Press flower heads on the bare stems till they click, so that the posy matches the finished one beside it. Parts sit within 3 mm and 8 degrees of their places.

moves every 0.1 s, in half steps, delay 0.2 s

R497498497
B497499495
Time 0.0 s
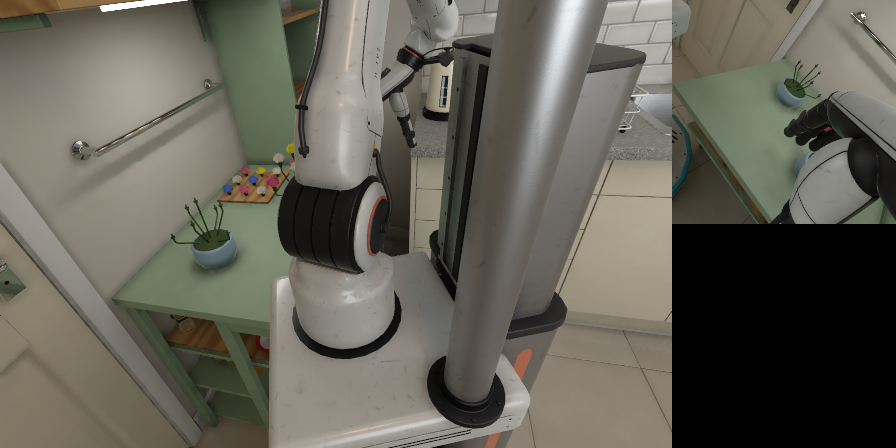C536 R521588451500600500401500484136t521485675i530648677m506649678r482650673l460647646e513483376

B488497483
B475494468
B464492454
R506500500 B456490442
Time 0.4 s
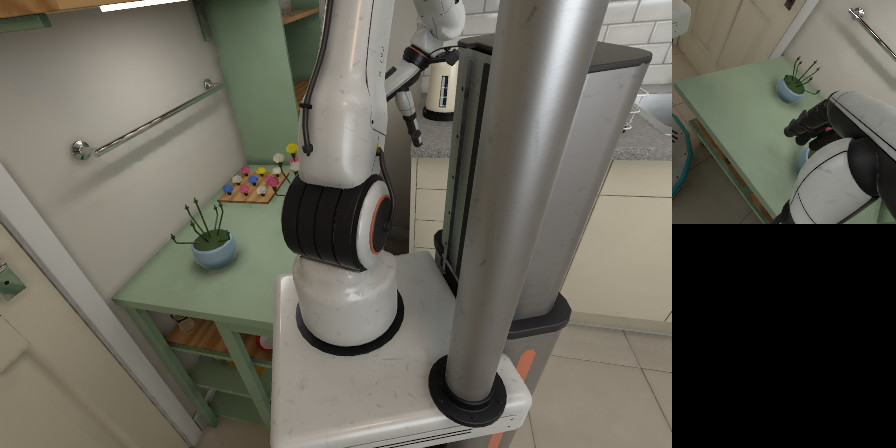C536 R531587453501600500401501489136t521485675i530649677m506649678r482650673l460647646e519483378

B451489434
B448489431
B450490433
B455491438
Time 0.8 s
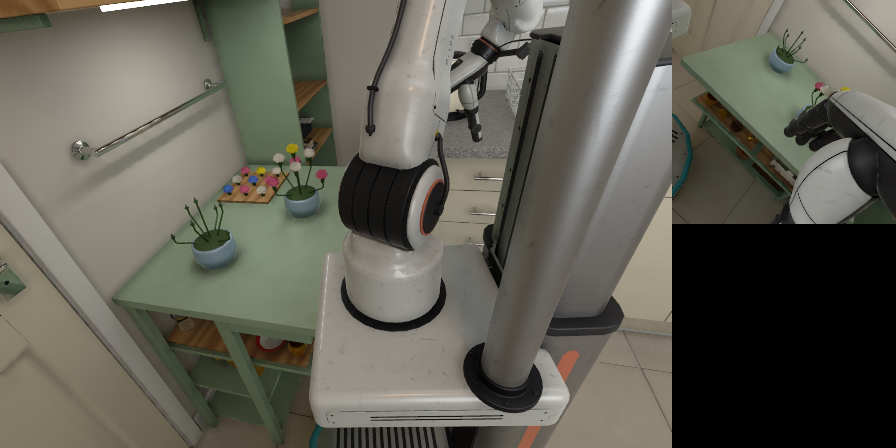C536 R573588454500600499400500508136t521485675i530649677m506649678r482650673l460647646e547483383

B462492447
B471493461
B482495476
B494498489
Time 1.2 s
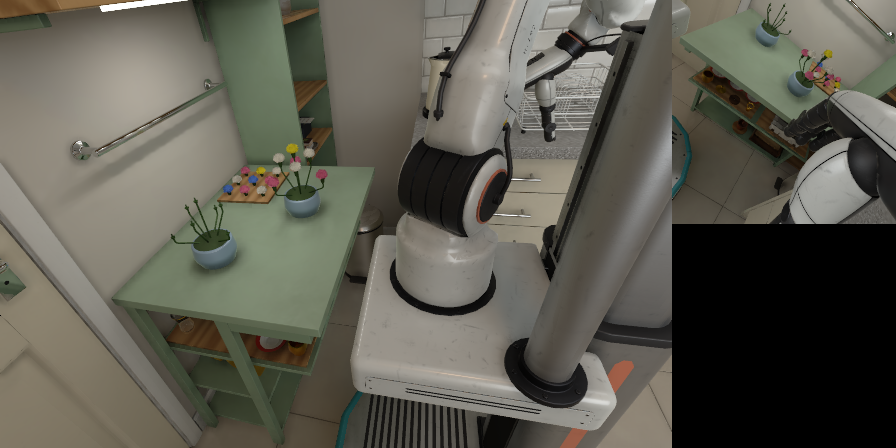C536 R607588448499600500403499525136t521484675i530649677m506649678r482650673l460647646e570483382

B503495489
B509488479
B513479464
B516472452
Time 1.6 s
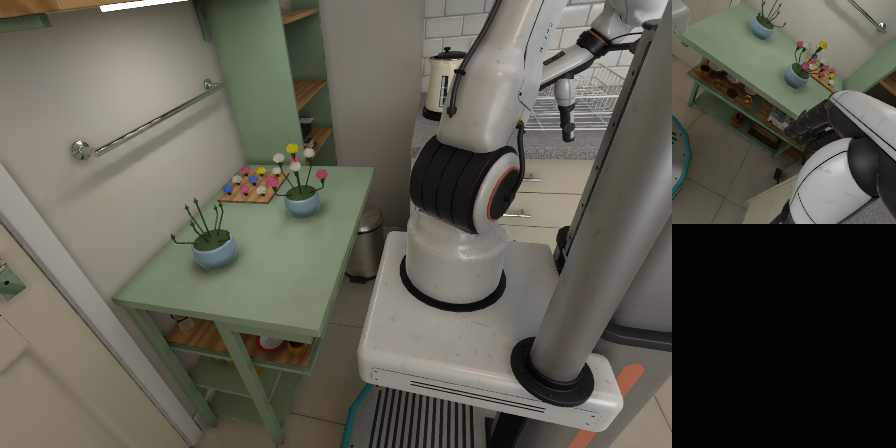C536 R612587448500600500404500529136t521484675i530649677m506649678r482650673l460647646e572483384

B518467442
B520463434
B522460429
B523458427
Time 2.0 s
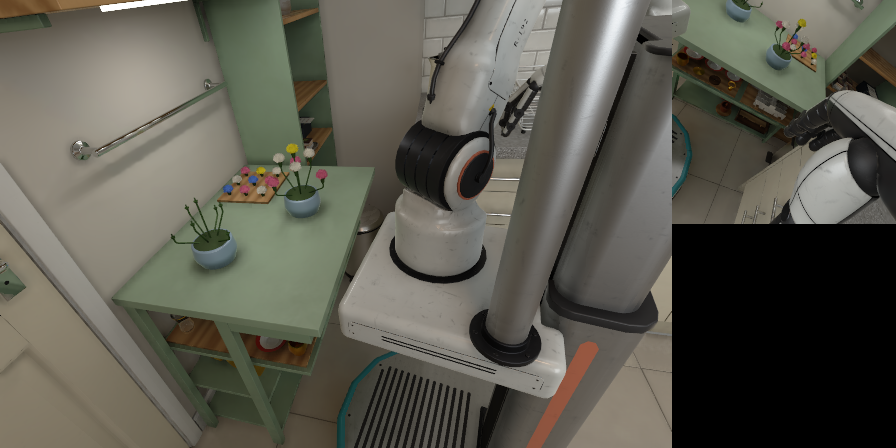C536 R624588452500600500411500545136t521484675i530649677m506649678r482650673l460647646e574483396

B523458427
B522461431
B520465436
B516470447
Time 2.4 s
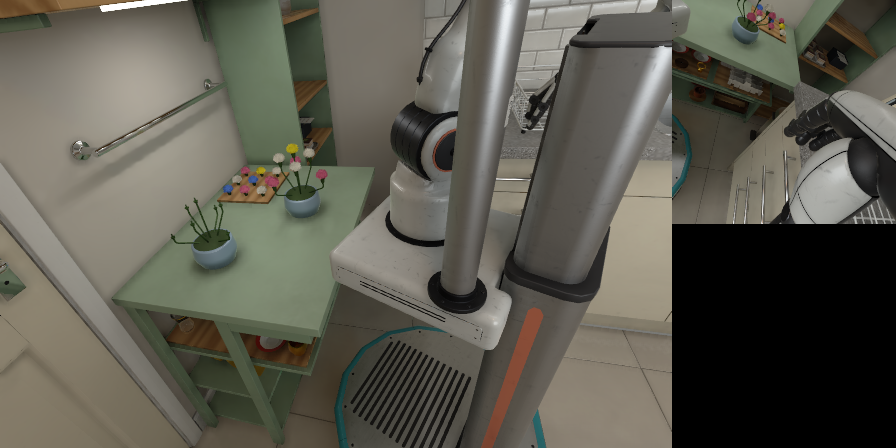C536 R641588455500600500423500563136t521484675i530649677m506649678r482650673l460647646e579483411

B513476457
B510483470
B506491483
hold
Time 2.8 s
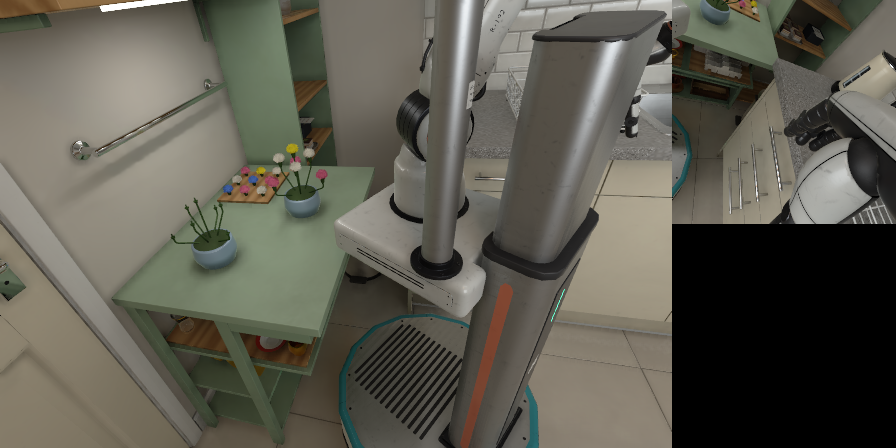C536 R651588454499600500432500573136t521484675i530649677m506649678r482650673l460647646e585483419

hold
hold
hold
hold
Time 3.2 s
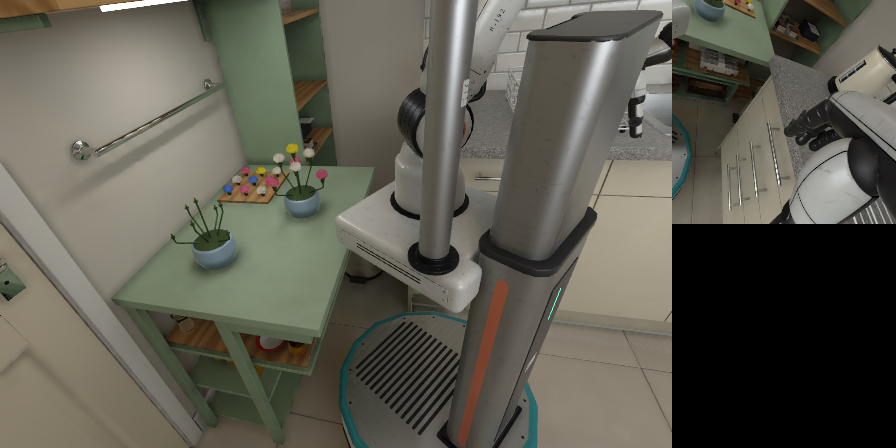C536 R652588454500600500433500574136t521484675i530649677m506649678r482650673l460647646e585483420

R497500500
R497508500e500510500
R497522500e500524500
R496534501e500536500
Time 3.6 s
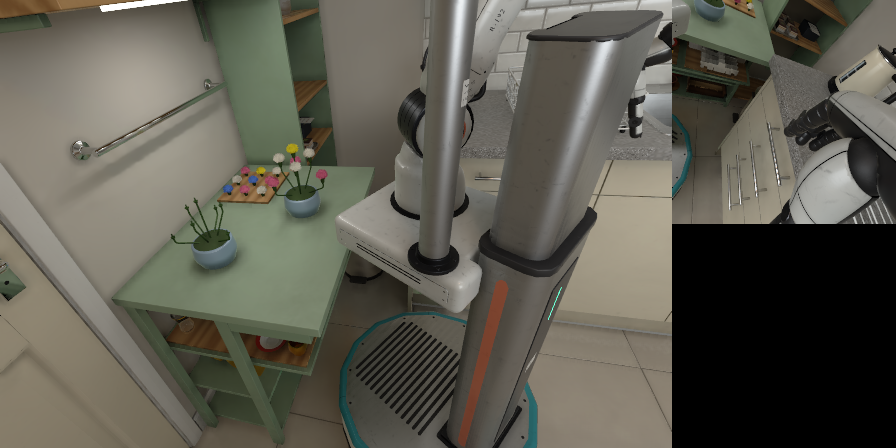C536 R652588454500600500432500574136t521484675i530649677m506649678r482650673l460647646e585484420

R496542501e500540500
R497550500e503542500
R497544500e503542500
R497542500e500542500
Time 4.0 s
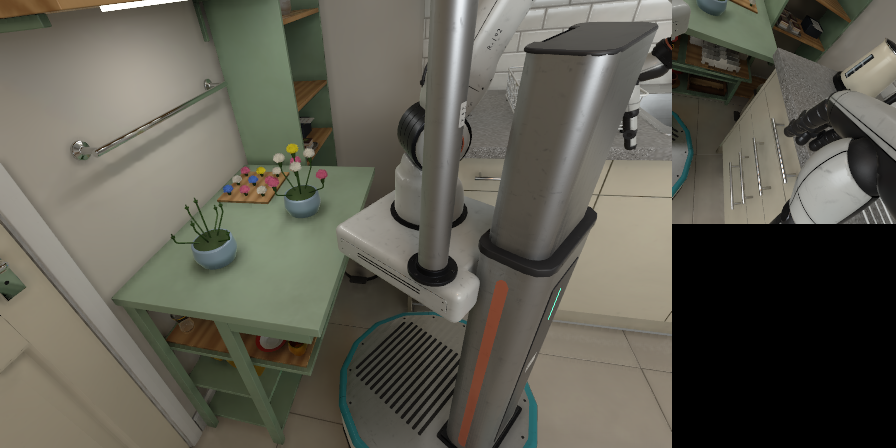C536 R652598454500600500433500574136t521484675i530649677m506649678r482650673l460647646e585492420

R497540500e500542500
R497542500e500542500
R497542500e500542500
R497538500e499540499
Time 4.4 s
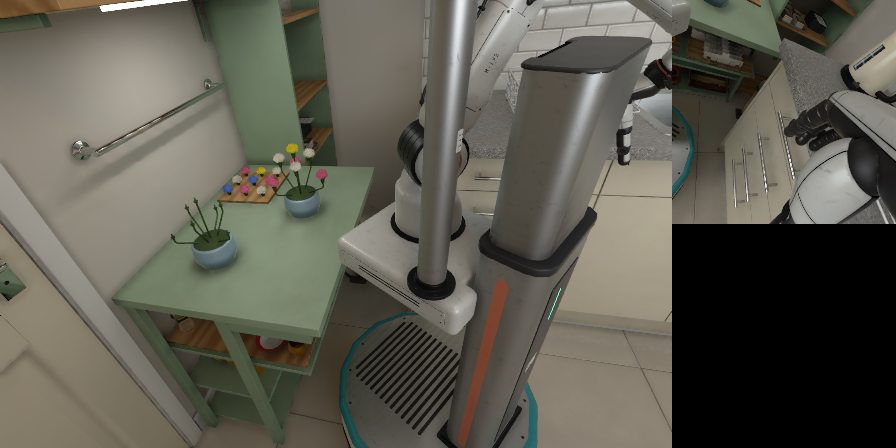C536 R652608454500600500432500574136t521484675i530649677m506649678r482650673l460647646e586502420

R497536500e500540500
R497536500e500540500
R496538501e500540500
R496538501e500540500
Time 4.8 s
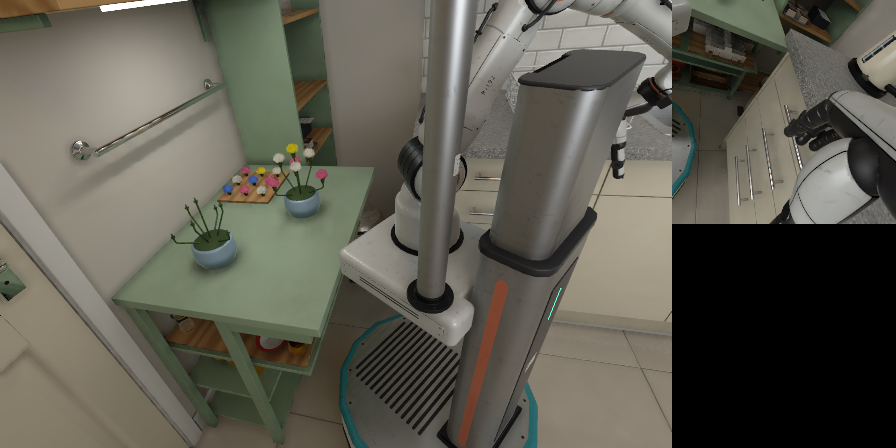C536 R652616454500600500432500574136t521484675i530649677m506649678r482650673l460647646e585511420

R499538501e500540500
R499538501e500540500
R497536500e500540500
R497536500e499540499
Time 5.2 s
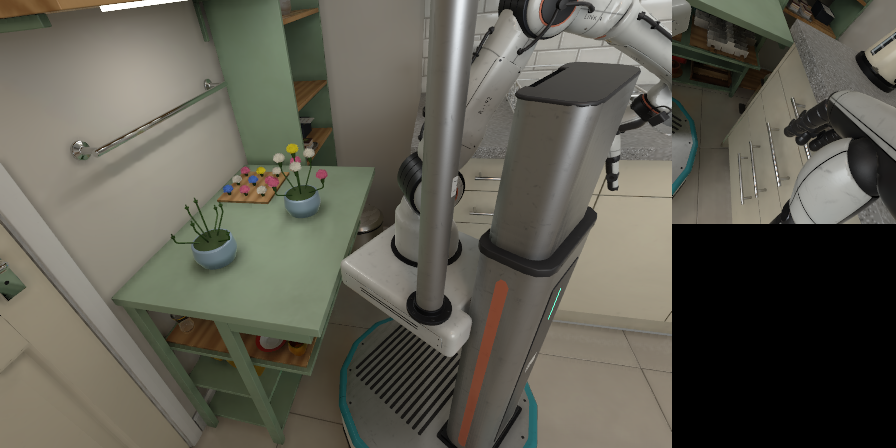C536 R652625454500600500432500574136t521484675i530649677m506649678r482650673l460647646e586519420

R497532500e497540500
R497522500e496534498
R497510500
hold
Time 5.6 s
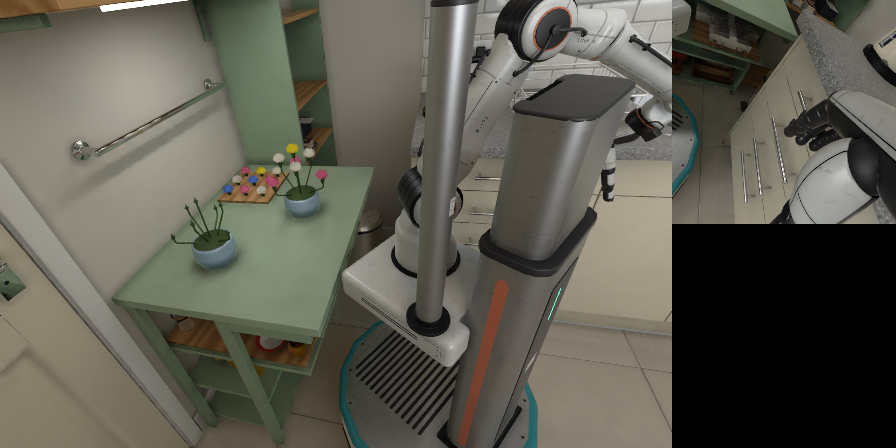C536 R652632454500600500432500574136t521484675i530649677m506649678r482650673l460647646e585528420

hold
hold
hold
hold
hold
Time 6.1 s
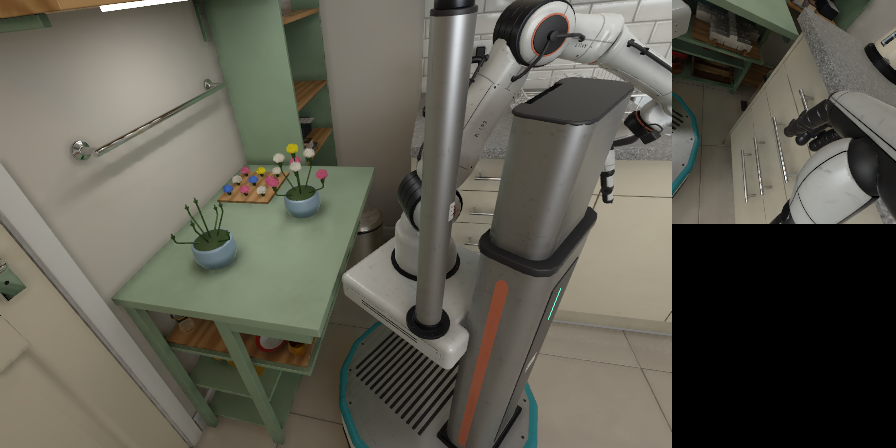C536 R652632454500600500432500574136t521484675i530649677m506649678r482650673l460647646e585528420

Ri501500500m501500500r500482502l500495503
Ri503500500m502500500r500445491l503462510
Ri503500500m503500500r502415454l509421491
Rr504432429l510418449
Rr502472440l505454435
Rr501495473l500492456
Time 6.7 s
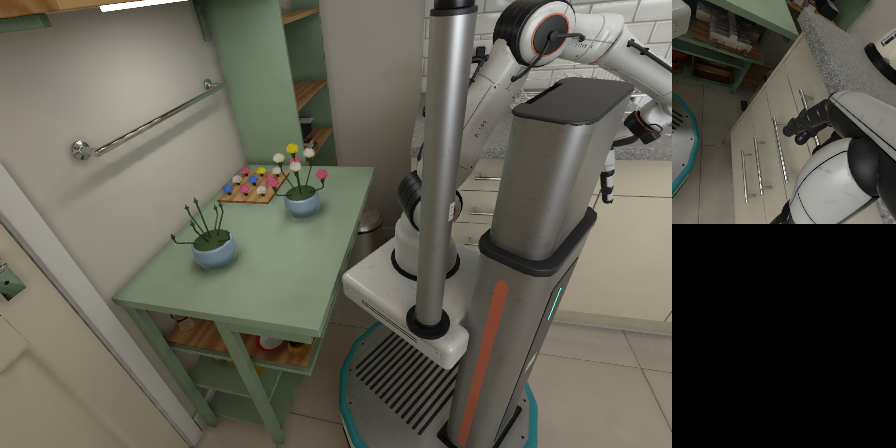C536 R652632454500600500433500574136t521484675i533648677m508649678r484570643l467580647e585528420

Ri501500500l500504485
Rt500501500i501497501m500499500r501500494l501501493
R496488504t500506501i500490501m500493500
R493472510t500511501i500486501m500488500
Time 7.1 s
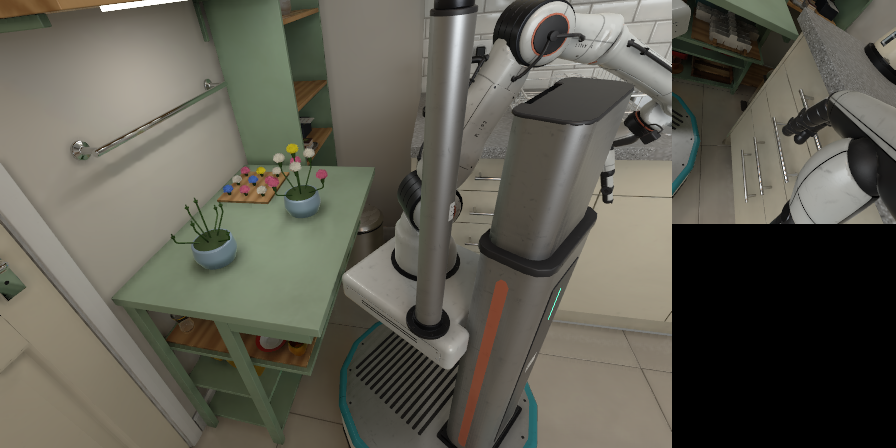C536 R652632454500600500433500574136t521484675i534648677m509649678r485556600l469556589e585528420

R481458518t500515501i500489500m500488500r500500499
R467450526t500513500i500490499m500488500
R446446539t500512500i500489500m500488500
R430446548t500513500i500488500m500488500
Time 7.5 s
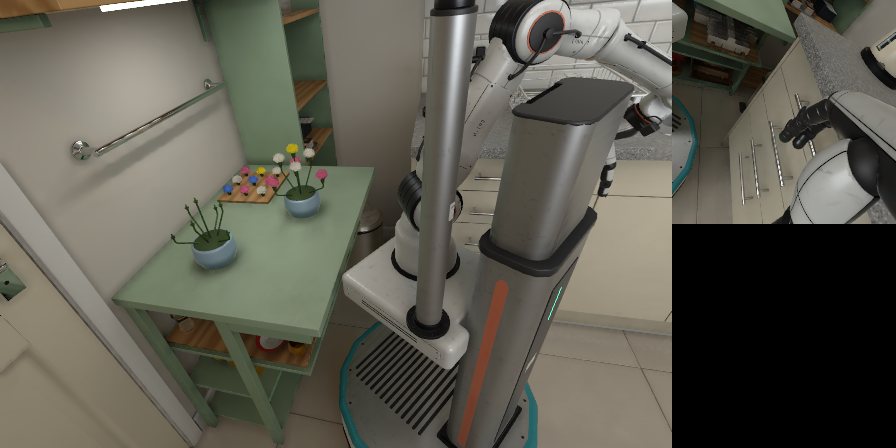C536 R649626457500600500433500574114t522499677i534633678m509636678r486557594l470555585e579525420

R419450554t500513500i500487500m500488500
R413456553501502501500t500511500i500488500m500488500
R410460553t500509500i500495500m500489500
R412464552501504501500t500503500i500497500m500495500
